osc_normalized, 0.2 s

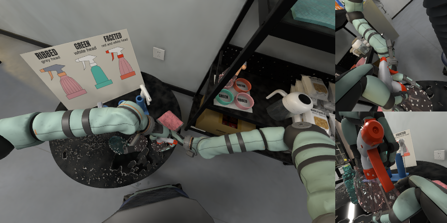R 444 -61 66, -18 85 -50, 98 21 2, 57, tips 19 5 105, 16 74 105, 2 75 103. L 445 -59 146, -3 0 -100, 11 99 0, 23, tips 27 -19 104, 15 -56 105, 3 -52 103. Base. Head -12 34. Camera 335 -18 635, 41 -17 -90, -17 -98 10

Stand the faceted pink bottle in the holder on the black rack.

[-0.002, -0.002, -0.001, -0.010, 0.000, 0.012, -0.03, -0.009, 0.005, 0.001, 0.001, 0.004, 0.006, 0.005, 0.007, 0.002, 0.004, 0.000, 0.000, -0.002, -0.003, -0.020, 0.82, -0.013, -0.004, -0.003, 0.000, 0.000, 0.000, 0.000, 0.000, 0.000, 0.000, 0.000, 0.000, 0.000, 0.000]
